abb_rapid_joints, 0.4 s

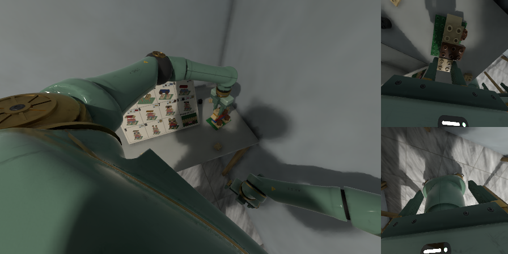R joints 78 8 -136 94 -133 54 -90, 322 -70 709, 0 0 -100, 0 -100 0, 110. L joints 82 29 -98 62 111 -86 45, 576 239 871, -1 0 -100, -24 -97 0, 30. Torso joints 362. Base. Head 40 54. Camera 113 47 1388, 44 37 -81, 64 -77 0
T_ROB_R: MoveAbsJ [78.2,8.5,-135.9,93.8,-132.7,53.5,-89.7], vmax, fine, tool0;
T_ROB_R: g_MoveTo 110.0;
T_ROB_L: MoveAbsJ [82.4,28.9,-98.0,61.6,111.3,-85.8,45.2], vmax, fine, tool0;
T_ROB_L: g_MoveTo 30.4;
Set_torso [362.1];
Set_base [0.0,0.0,0.0];
Set_head [40.1,54.5];

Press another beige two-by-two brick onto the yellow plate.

T_ROB_R: MoveAbsJ [78.2,8.4,-135.9,93.6,-132.4,53.5,-89.9], vmax, fine, tool0;
T_ROB_L: MoveAbsJ [81.2,28.2,-97.7,59.7,110.7,-84.9,43.8], vmax, fine, tool0;
T_ROB_L: g_MoveTo 20.6;
Set_head [40.0,54.5];
